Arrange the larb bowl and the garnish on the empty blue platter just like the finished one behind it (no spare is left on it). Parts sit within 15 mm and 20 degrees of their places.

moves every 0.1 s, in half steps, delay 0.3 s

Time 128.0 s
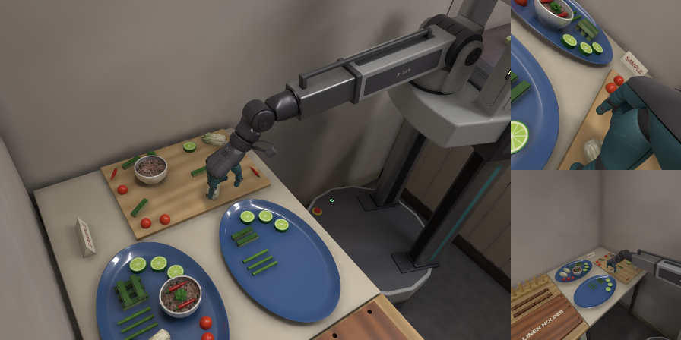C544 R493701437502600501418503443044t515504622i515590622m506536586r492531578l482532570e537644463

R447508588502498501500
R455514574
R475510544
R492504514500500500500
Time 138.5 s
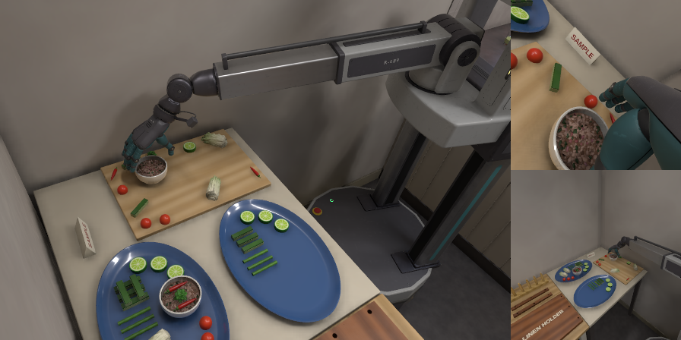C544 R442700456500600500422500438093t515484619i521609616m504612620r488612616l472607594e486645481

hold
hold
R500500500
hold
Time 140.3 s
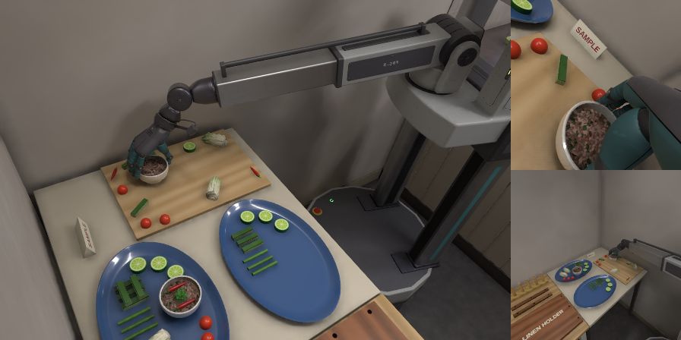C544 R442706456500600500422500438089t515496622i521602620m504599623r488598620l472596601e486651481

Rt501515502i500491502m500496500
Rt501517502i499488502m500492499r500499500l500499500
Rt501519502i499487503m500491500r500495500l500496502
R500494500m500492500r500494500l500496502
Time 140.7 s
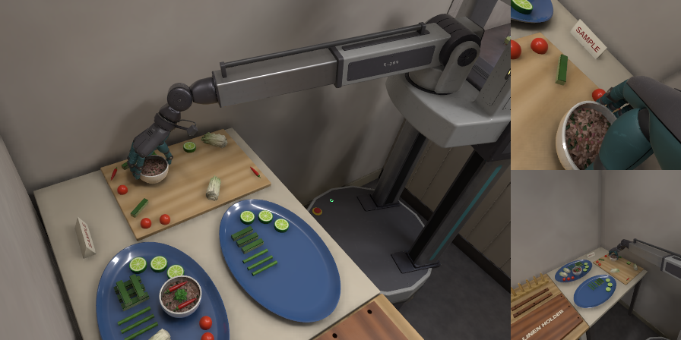C544 R442706456500600500422500438088t515495622i521599621m504597623r488596620l472595602e485651481

R505468498
R514440493i500489502m500494500
R539430480
R567440466
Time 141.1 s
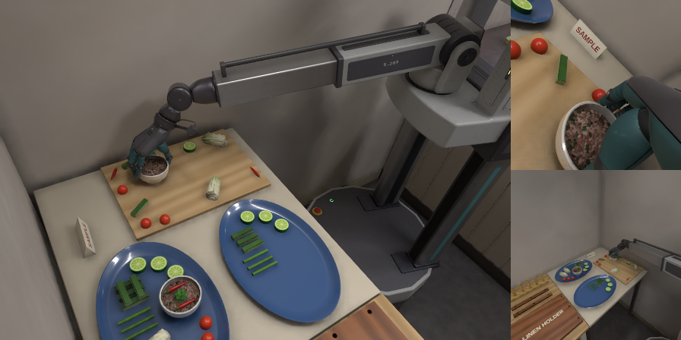C544 R442706456500600500422500438086t515495622i521597621m504594623r488591620l472592603e486649481

R584460456
R594482449
R594496449
R595500447
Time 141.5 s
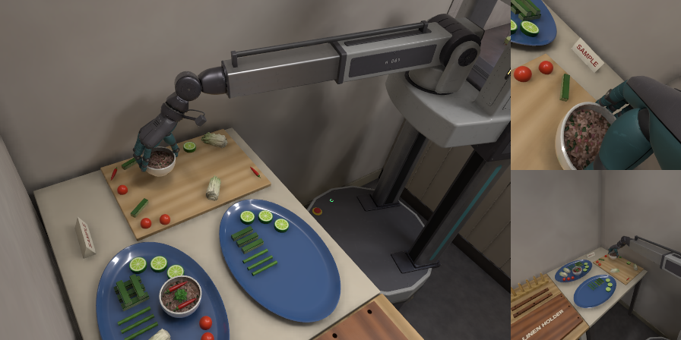C544 R452692450500600500422500438086t515494622i521597621m504594623r488591620l472591604e499638475

R595500447
R596500450
R594498449
R594498449
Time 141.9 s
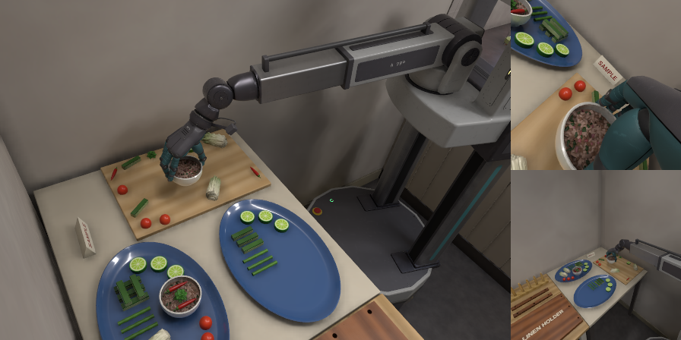C544 R471691440500600500422500438086t515494622i521597621m504594623r488591620l472591604e514638469

R593498451
R596498450
R594498449
R594500449
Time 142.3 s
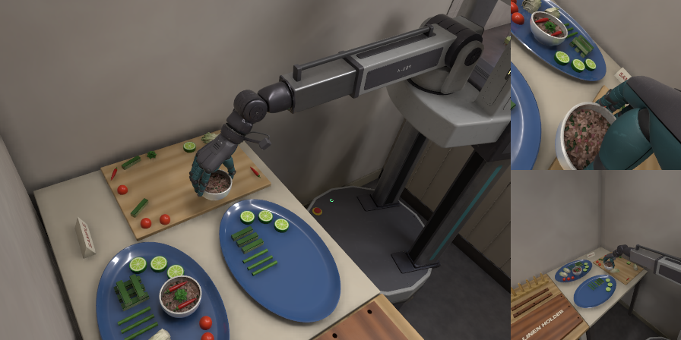C544 R491691429500600500422500438086t515494622i521597621m504594623r488591620l472591604e533637460

R594500449
R593500451
R594502449
R591508450
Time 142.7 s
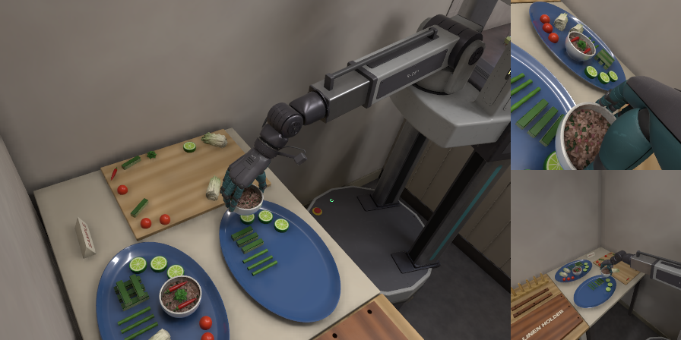C544 R515692416500600500422500438086t515494622i521597621m504594623r488591620l472591604e557637449

R582530455
R571552461
R545566476
R520566489
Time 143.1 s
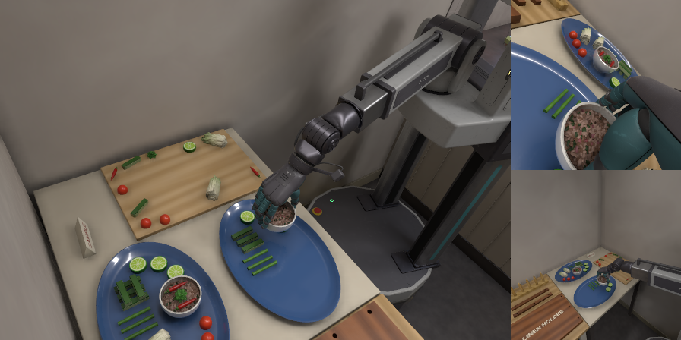C544 R535693404500600500422500438086t515494622i521597621m504594623r488591620l472591604e575640441

R503542497
R497514501t500520502i499491502
hold
hold
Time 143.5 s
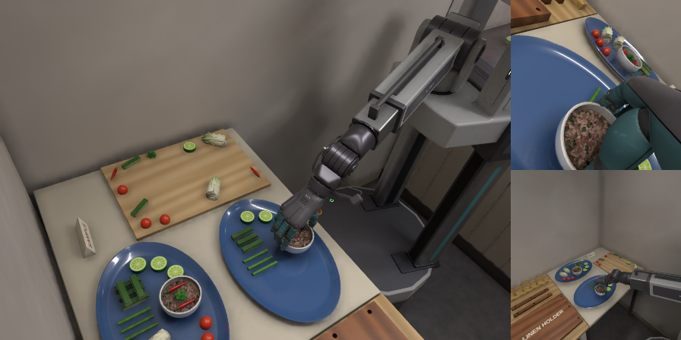C544 R544706400500600500422500438086t515494622i521597621m504594623r488591620l472591604e580648438

R499498502
hold
R496500500t500510501i500495501m500497500
R491502496t501500500i501500500m501500500
R491504496t500499500i500501500m500501500r500501500l500501500
Rm500501500
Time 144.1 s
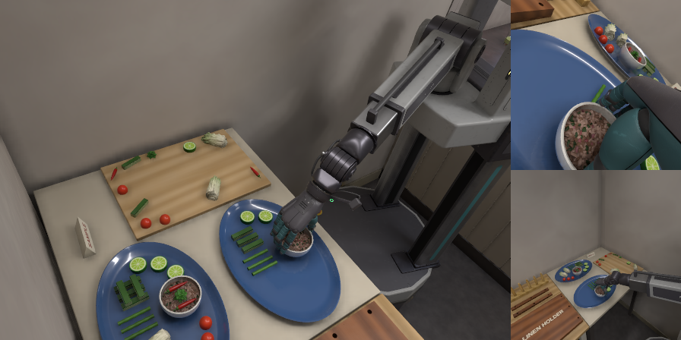C544 R544708400500600500422500438086t514494623i521597621m504594623r488591620l472591604e579650438

Rt499500500i499501500m500501500r500502500l500502499
Ri500501500m500502500r500502500
R497498501t500496498i500505498m500505500r500506500l500504498
R497494501t498491495i500509496m500512498r500512500l500508496
R497480501t500490495i500508496m500512497r500515498l501507496
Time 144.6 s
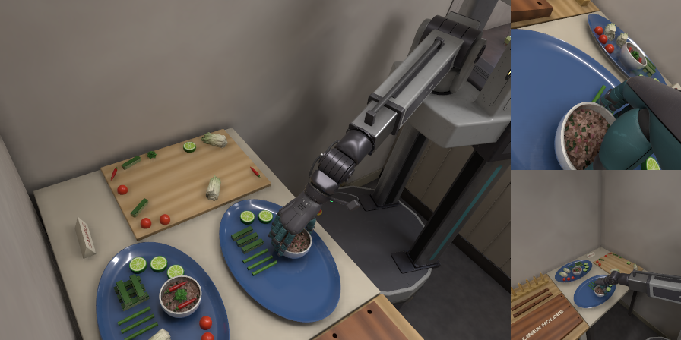C544 R543708399500600500422500438091t515492622i521599621m504596623r488592620l472592603e578651437

R499456502t501495498r500511497l500509495
R499452502t502500500m500503499
R499474502t502503502
Rl500502499
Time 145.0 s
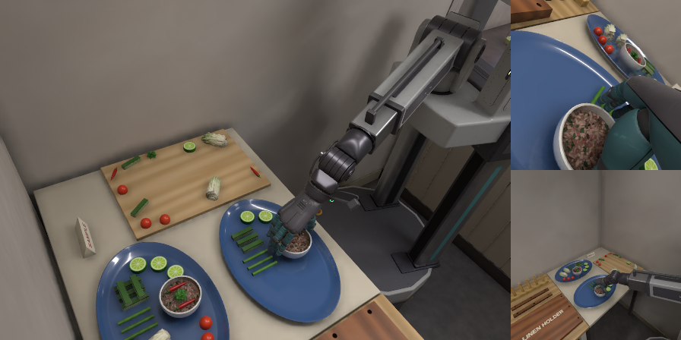C544 R543706399500600500422500438093t514484618i521607618m504606621r488604619l472599600e578649437

Rt499502501
hold
hold
R497500501
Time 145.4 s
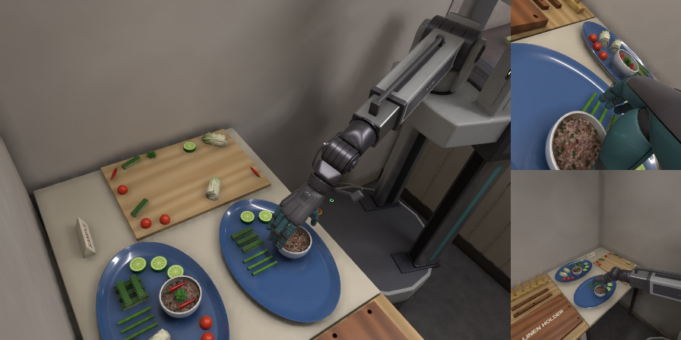C544 R543700399500600500422500438093t516485619i521608616m504610620r488610617l472606596e579644437

hold
R497500503
hold
R497500501
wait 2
Ri499499501m500494501r500499500
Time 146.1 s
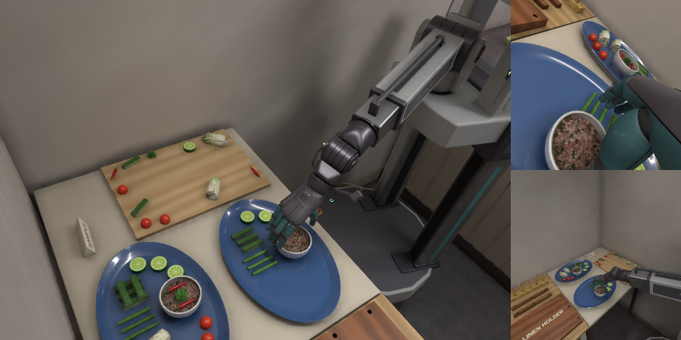C544 R542700399500600500422500438093t515486620i521608616m504610620r488610617l472606596e578644437

Rt500502501i497498501m500477501r500483504l500494504
Rt500503502i496496502m500449490r500455499l501472508
Rt500504502i496496501m502439471r502434477l506442497
Rr503446463l509440477
Rr503470468l508461470
Rm501494492r501491485l505485480
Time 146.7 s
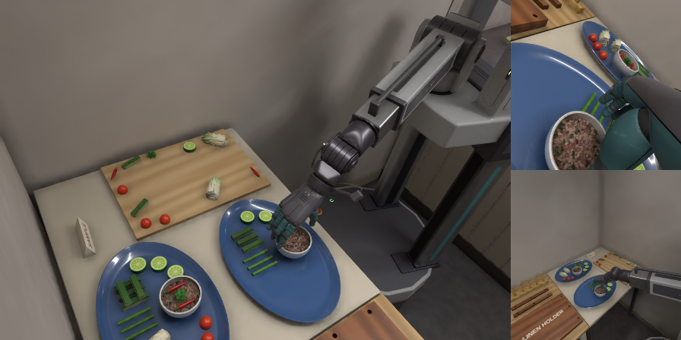C544 R542700399500600500422500438085t515487621i517605618m504570617r487576620l472586604e578644437

Rm500496493r501498496
Rr501499497l501499497
Rl501499498
Rr500499497l501499498
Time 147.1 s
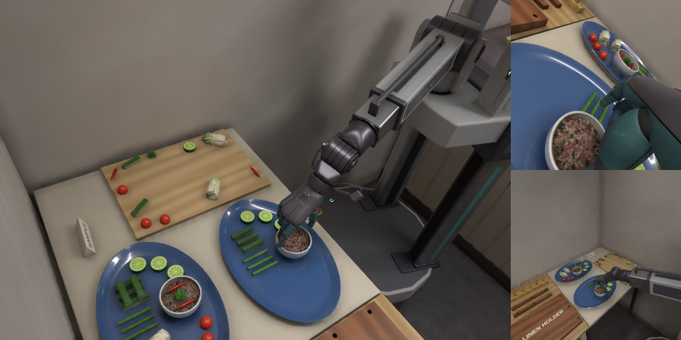C544 R542700399500600500422500438066t515490622i516603618m506539592r491533585l481534576e578644437

R498500504t500502500i499495502r500499495l501499497
R489500530t500506500i499483497r500499496
R475500563t501509500i500480491
R467498588500502500500t500510500i501482486
